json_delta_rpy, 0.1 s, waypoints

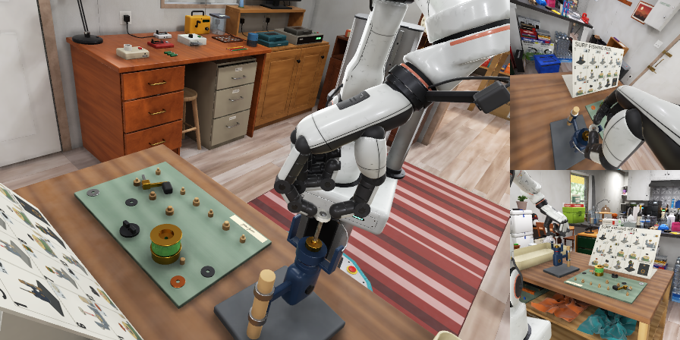R 609 55 215, 12 11 -99, 36 -93 -7, 5, tips 24 47 155, 26 84 157, 9 62 94, -14 59 85, -30 58 76. Base. Camera 1015 96 520, -79 -30 -53, -43 89 15

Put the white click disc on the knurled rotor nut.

{"arm": {"position": {"x": -0.4, "y": -0.5, "z": -14.8}, "rotation": {"roll": -0.3, "pitch": -0.1, "yaw": 0.0}, "grip": 0.00, "thumb": {"thumb_x": 0.3, "thumb_y": 3.7, "thumb_z": -1.6}, "index": {"index_x": 0.0, "index_y": -4.0, "index_z": -1.9}, "middle": {"middle_x": 0.0, "middle_y": 0.0, "middle_z": 0.1}, "ring": {"ring_x": -0.1, "ring_y": 0.0, "ring_z": 0.2}, "little": {"little_x": 0.2, "little_y": 0.3, "little_z": -0.7}}}
